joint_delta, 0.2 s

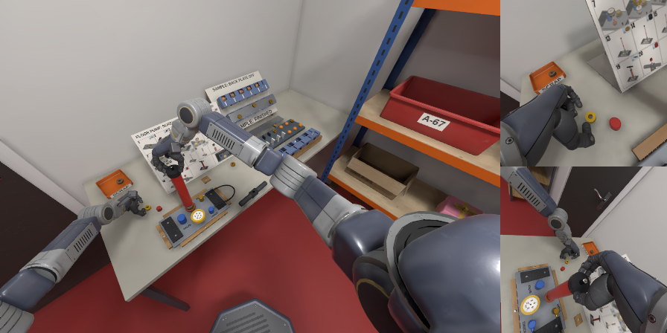R joints -1 68 -48 56 64 -74 -25, 582 94 1035, -2 2 -100, 38 93 1, 36, tips 15 22 124, 24 73 125, 6 73 125, -10 43 56, -22 42 50. L joints 45 55 -91 47 66 -25 27, 646 287 783, 8 -33 -94, -97 -24 0, 20, tips 17 -22 106, 17 -71 107, 7 -43 74, -10 -40 66, -21 -39 60. Torso joints 639. Base. Camera 109 -23 1499, 64 -21 -74, -31 -95 0

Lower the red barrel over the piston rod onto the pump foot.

R515487470553443522633485t504536487i498481495m500482493r500499500l500500500 L500501500501500499501499t500499500i500500500m500500500r500500499l500500500 B500500500
